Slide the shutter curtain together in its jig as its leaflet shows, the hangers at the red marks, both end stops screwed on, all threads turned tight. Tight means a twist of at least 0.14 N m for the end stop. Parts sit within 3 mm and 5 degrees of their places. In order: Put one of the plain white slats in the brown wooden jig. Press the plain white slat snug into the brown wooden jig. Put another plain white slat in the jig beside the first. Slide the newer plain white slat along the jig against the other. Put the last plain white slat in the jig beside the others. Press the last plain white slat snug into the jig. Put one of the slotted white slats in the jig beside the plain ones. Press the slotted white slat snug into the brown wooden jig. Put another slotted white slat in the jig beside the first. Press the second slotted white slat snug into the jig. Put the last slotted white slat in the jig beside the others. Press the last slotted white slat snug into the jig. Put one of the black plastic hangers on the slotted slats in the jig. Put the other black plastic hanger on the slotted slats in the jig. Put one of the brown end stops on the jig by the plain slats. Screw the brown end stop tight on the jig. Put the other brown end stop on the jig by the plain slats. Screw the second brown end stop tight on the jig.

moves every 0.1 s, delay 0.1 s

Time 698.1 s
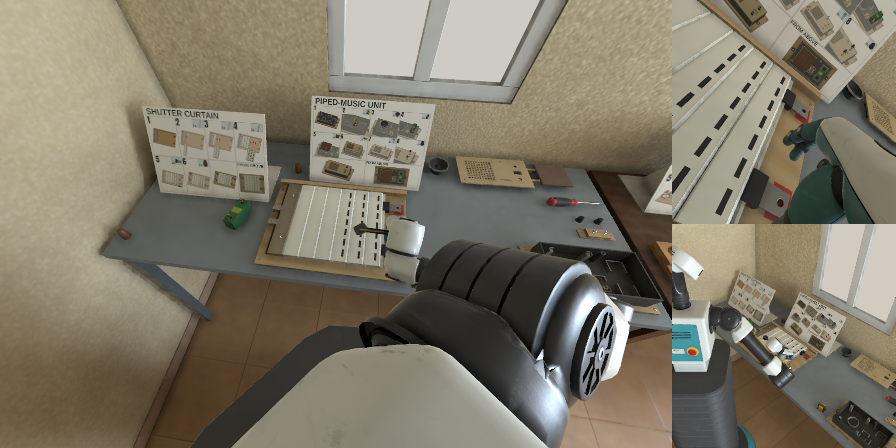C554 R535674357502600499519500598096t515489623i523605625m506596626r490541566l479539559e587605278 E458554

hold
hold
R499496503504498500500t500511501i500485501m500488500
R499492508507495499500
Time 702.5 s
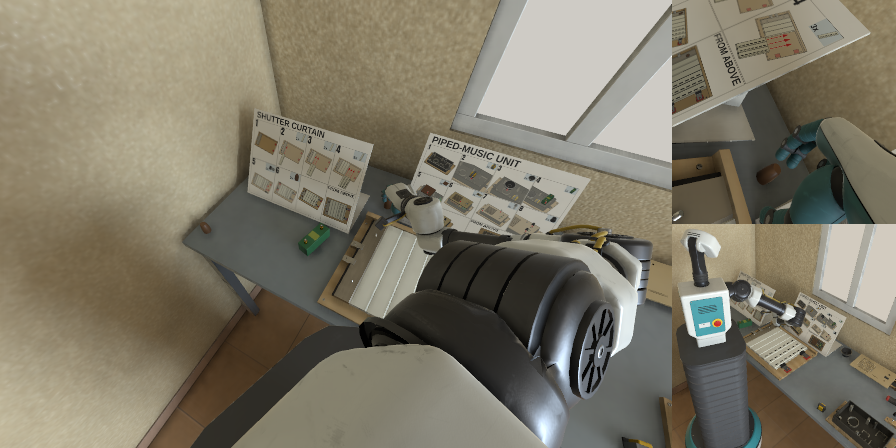C554 R539666385504595531468472590049t515514625i524579626m506579625r490540566l479539560e591591294 E458554

R504504534501485495500
R503503526500489496500
R501501516500493498500
R499500507500496499500
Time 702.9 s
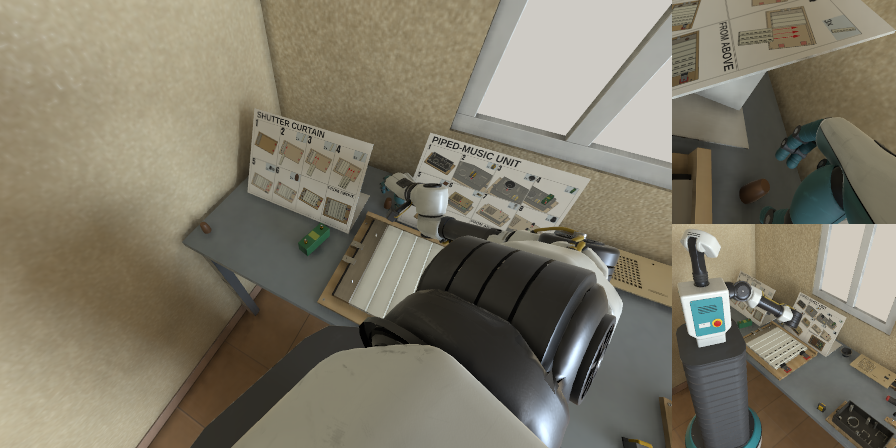C554 R541668398504594534449473582049t515514625i524579626m506579625r490540566l479539560e585597297 E458554

hold
hold
hold
hold
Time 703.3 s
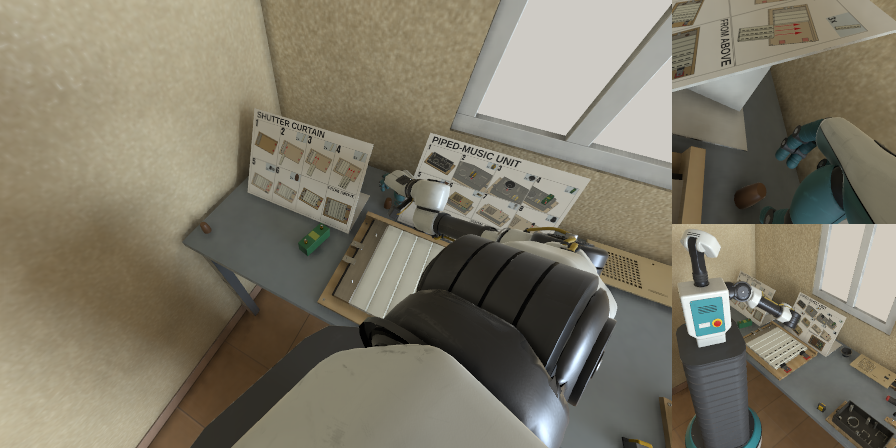C554 R541669400504594534446473580049t515514625i524579626m506579625r490540566l479539560e584599298 E458554

R500498499
R500497498
hold
hold
hold
